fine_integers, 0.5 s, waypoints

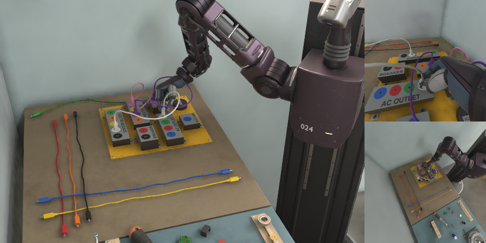R 155 -488 56, 61 19 -77, 26 -96 -3, 0, tips 12 30 104, 14 48 105, 6 38 53, -9 36 47, -18 35 42. Base. Camera 1227 183 829, -73 -41 -55, -48 88 -1
15483,-48774,5582,-28224,-3587,-10152,27,1161,3022,10407,1427,4837,10541,559,3781,5266,-880,3577,4696,-1831,3489,4240,0,0,0

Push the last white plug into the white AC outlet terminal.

15428,-48710,5535,-28213,-3584,-10147,48,1516,4914,9725,1627,3062,9841,557,3787,5264,-897,3594,4676,-1773,3414,4299,-10,-21,0
